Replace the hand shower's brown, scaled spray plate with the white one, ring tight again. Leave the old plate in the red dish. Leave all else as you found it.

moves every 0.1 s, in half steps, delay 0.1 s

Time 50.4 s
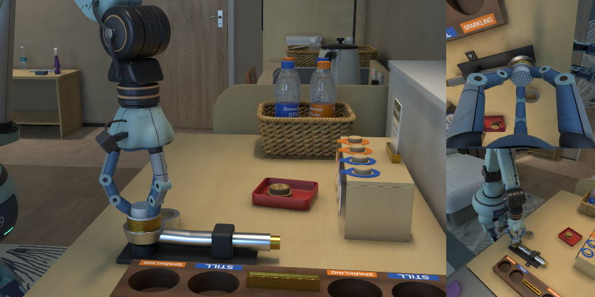C514 R473576452500600500439500579034t500476646i524513646m480512646e418462497

R501460517t500477500i519511500m479512500
R506462554t500482500i514509500m483510500
R512476590i507504500m491505500
R514500608
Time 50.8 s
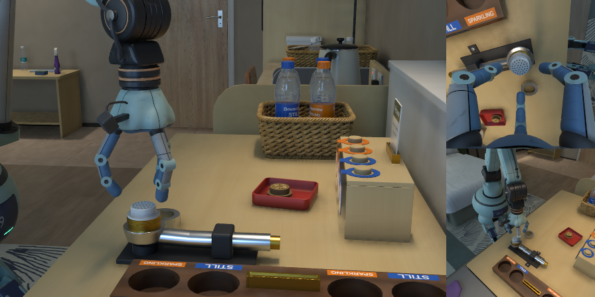C514 R473569457501600500439500579074t500455646i540523646m462522647e415458501

R513524607
R510556582
R506580551
R504574524
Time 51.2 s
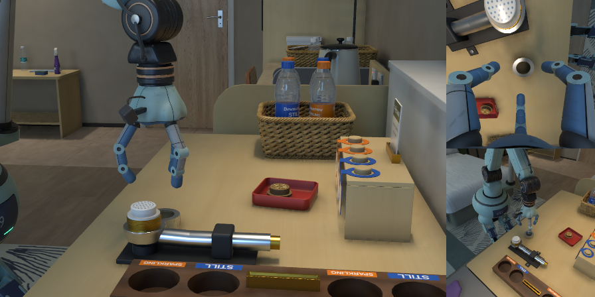C514 R476574479500600499439501579079t500452646i541524646m459524647e415456509

R503552507
R500528500
hold
hold
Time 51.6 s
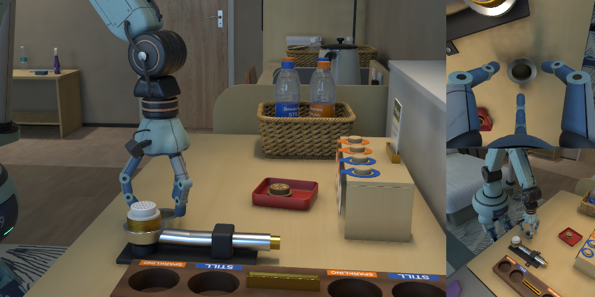C514 R476586482500600500439500579079t500452646i541524646m459524647e421461507

R500500500
hold
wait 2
R497516498t500505500i496498500m504497500
R493530496
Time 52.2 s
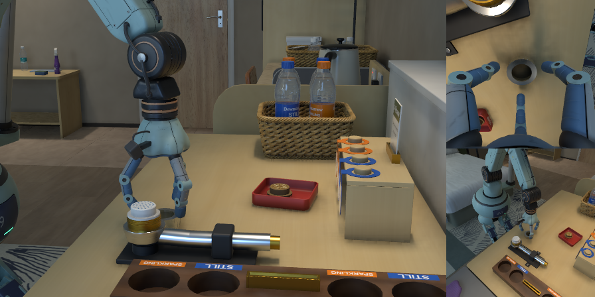C514 R476587482500600500439500579079t500452646i541524646m459524647e421461507

R496528495t500505500i496498500m504497500
R499518497t500505500i496498500m505498500
R500510500t500504500i496498500m505498500
Rt500505500i496498500m505498500
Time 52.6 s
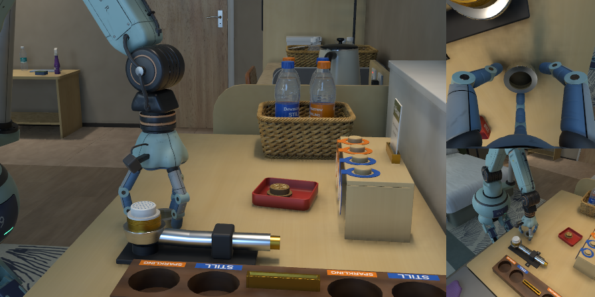C514 R475592481500600500439500579070t500457646i538522646m463521647e424463505

Rt500504500i496498500m504497500
Rt500504500i496498500m505497500
Rt500504500i496498500m505497500
Rt500504500i496498500m505497500
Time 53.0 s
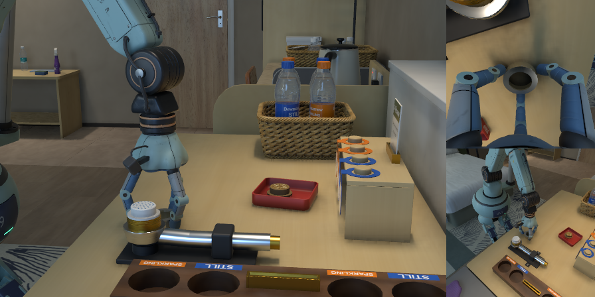C514 R475592482500600500439500579058t500463646i533519646m468518647e424463505

Rt500500501i500500501m501499499
R500496500t500515495i481489493m520488492
R500474500t500530487i464479480m537478478
R499444497t500541477i453473465m546473464
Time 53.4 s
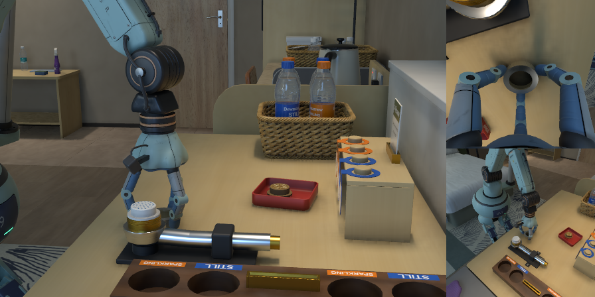C514 R475592482500600500439500579054t500465647i531518647m471517646e424463505

R499412487t500539478
R495396471t500538479i455473466m545474465
R491410435
R490438404t500537480m544473465
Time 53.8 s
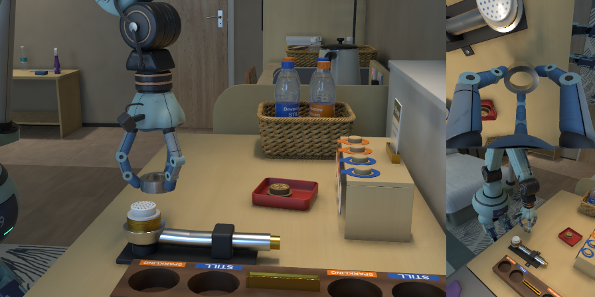C514 R475572477501600500439501579051t500468645i530519646m473517646e415456508

R489478387
R488510391
R492532426
R496540465
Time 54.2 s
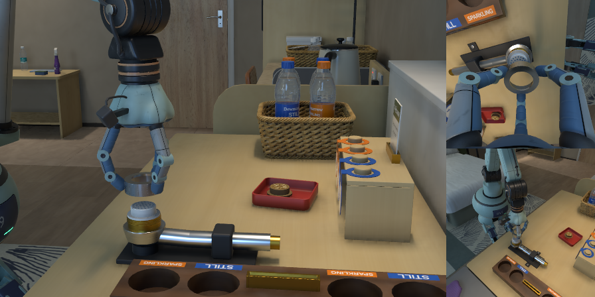C514 R473568456500600501439500579050t500468645i530518646m473517646e414458500

R498528489
R499510497
R500502500
hold
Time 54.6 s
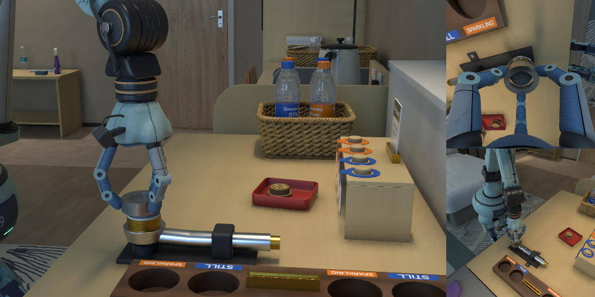C514 R472574451500600500439500579050t500468645i530518646m473517646e417461497

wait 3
R502506504
R504512505
R502512504
R500510500
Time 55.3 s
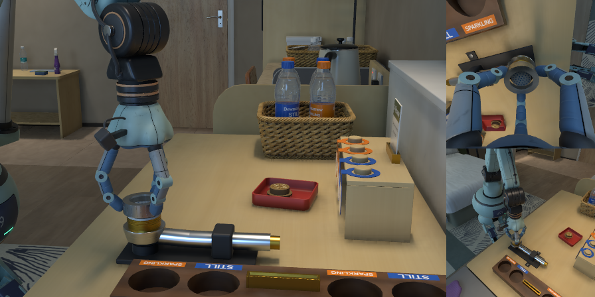C514 R473575452500600500439500579050t500468645i530518646m473517646e417462497

R500508500
R500508500
R500508500
R500508500
